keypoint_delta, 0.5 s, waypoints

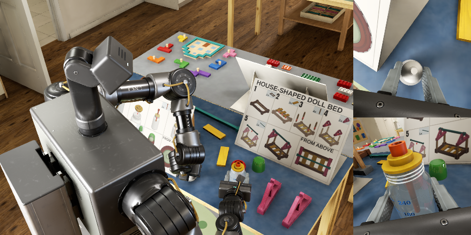R 162 1125 1071, 22 19 96, 98 0 -22, 59. L -16 1166 1135, 16 83 53, 96 -1 -28, 34. Base. Camera 1197, -4 61 79, 100 6 0

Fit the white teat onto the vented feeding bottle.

R500501500514499497486499503 L512414495508500490528500498 B500500500
